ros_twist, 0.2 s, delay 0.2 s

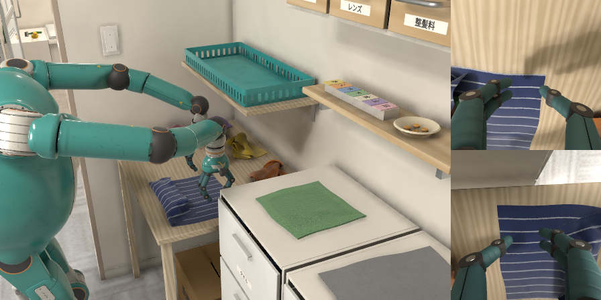R 559 -113 59, -1 -1 -100, -100 0 1, 43, tips 0 -31 146, 12 29 147, -12 30 147. L 592 120 51, 0 0 -100, 100 1 0, 43, tips 0 31 146, 12 -30 147, -12 -30 147. Base. Camera 87 -1371 868, 34 84 -43, 92 -39 -3

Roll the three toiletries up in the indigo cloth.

right_twist: {linear: {x: 0.041, y: -0.022, z: -0.038}, angular: {x: 0.00, y: 0.00, z: 0.00}}
right_gripper: {position: 0.043}
right_thumb: {thumb_x: 0.000, thumb_y: 0.000, thumb_z: 0.000}
right_index: {index_x: 0.000, index_y: 0.000, index_z: 0.000}
right_middle: {middle_x: 0.000, middle_y: 0.000, middle_z: 0.000}
left_twist: {linear: {x: 0.008, y: -0.014, z: -0.024}, angular: {x: 0.00, y: 0.00, z: 0.00}}
left_gripper: {position: 0.043}
left_thumb: {thumb_x: 0.000, thumb_y: 0.000, thumb_z: 0.000}
left_index: {index_x: 0.000, index_y: 0.000, index_z: 0.000}
left_middle: {middle_x: 0.000, middle_y: 0.000, middle_z: 0.000}
cmd_vel: {linear: {x: 0.000, y: 0.000}, angular: {z: 0.00}}
